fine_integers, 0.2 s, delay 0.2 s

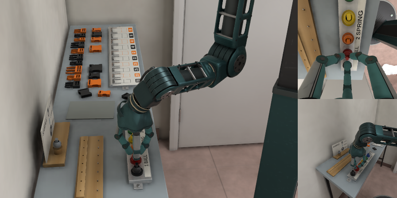R 245 271 48, 0 0 -100, -100 -7 0, 16, tips 0 -17 152, 14 8 152, -14 8 152. Base. Camera -186 1033 738, 39 -77 -51, -89 -46 0
24498,27144,4850,-22945,21453,14,1584,0,-1668,15196,1399,808,15229,-1370,791,15182,0,0,0

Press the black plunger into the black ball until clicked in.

23317,29099,6589,-21708,22700,14,1868,0,-1788,15196,1552,923,15232,-1491,888,15186,-29,-1,2
